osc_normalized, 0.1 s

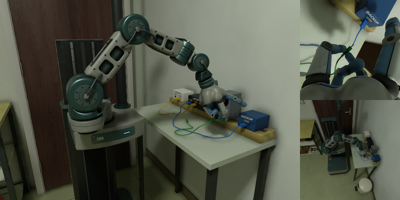R 338 461 103, 25 34 -91, 95 -27 16, 2, tips 0 -27 156, 118 0 143, 0 -6 144, 24 0 98. Base. Camera 893 -165 421, -85 44 -28, 46 89 -1

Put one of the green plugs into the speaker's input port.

[-0.124, -0.016, -0.015, -0.037, -0.066, 0.067, 0.99, 0.000, 0.000, 0.000, 0.000, 0.000, 0.000, 0.000, 0.000, 0.000, 0.000, 0.000, 0.000, 0.000, 0.000, 0.000]
